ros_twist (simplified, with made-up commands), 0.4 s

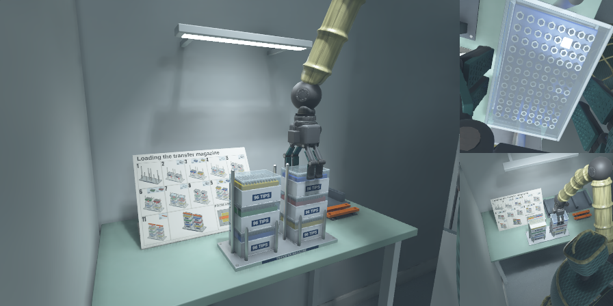R 546 -322 223, -1 -1 -100, -91 42 0, 94. Base. Camera 216 389 423, 65 -74 -18, -75 -66 0

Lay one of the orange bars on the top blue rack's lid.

twist: {linear: {x: -0.006, y: -0.036, z: 0.147}, angular: {x: 0.00, y: 0.00, z: 0.00}}
gripper: {position: 0.094}
cmd_vel: {linear: {x: 0.000, y: 0.000}, angular: {z: 0.000}}
